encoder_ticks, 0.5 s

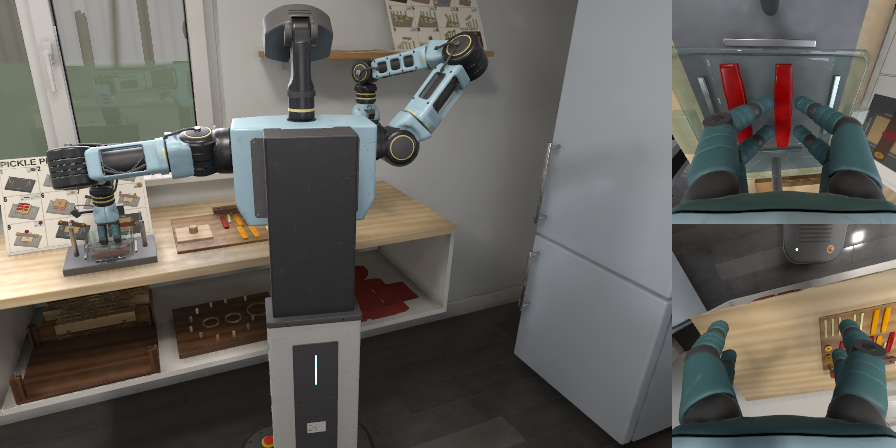R joints -6 136 28 126 -42 76 134, 348 -218 317, 0 0 -100, 0 100 0, 112, tips 19 -66 131, 19 66 131, -19 66 131, -19 -66 131. L joints 104 101 -122 97 -97 66 11, 354 556 47, 9 2 -100, 97 22 10, 21, tips 19 19 131, 19 -18 131, -19 -19 131, -19 19 131. Torso joints 747. Base. Camera -1055 109 656, 91 -16 -38, -17 -99 1
1976,3600,2368,3477,1565,2916,3576,112,19,-66,131,19,66,131,-19,66,131,-19,-66,131,3231,3200,656,3155,949,2804,2170,21,19,19,131,19,-18,131,-19,-19,131,-19,19,131,747,0,0,2048

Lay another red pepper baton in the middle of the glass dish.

1974,3601,2368,3476,1565,2915,3575,112,19,-66,131,19,66,131,-19,66,131,-19,-66,131,3230,3299,657,3243,859,2652,2191,24,19,19,131,19,-19,131,-19,-20,131,-19,20,131,747,0,0,2048
